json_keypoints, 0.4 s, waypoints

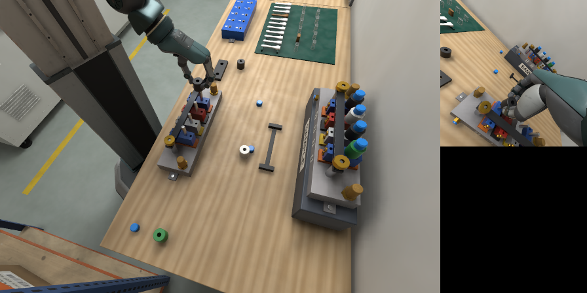R 329 149 136, 0 -1 -100, 89 45 0, 20, tips 15 28 124, 21 63 125, 4 63 126. Base. Camera 679 -116 524, -37 34 -86, 73 68 -5
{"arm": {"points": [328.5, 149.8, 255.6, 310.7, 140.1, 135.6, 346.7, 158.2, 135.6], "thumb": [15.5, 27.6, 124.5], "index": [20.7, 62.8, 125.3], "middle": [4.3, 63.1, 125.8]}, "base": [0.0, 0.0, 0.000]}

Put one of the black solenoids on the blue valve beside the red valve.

{"arm": {"points": [331.5, 149.0, 250.8, 320.3, 142.0, 130.8, 343.5, 153.7, 130.7], "thumb": [15.6, 40.4, 121.4], "index": [20.2, 55.8, 123.3], "middle": [4.6, 57.0, 123.6]}, "base": [-0.2, 0.0, 0.000]}
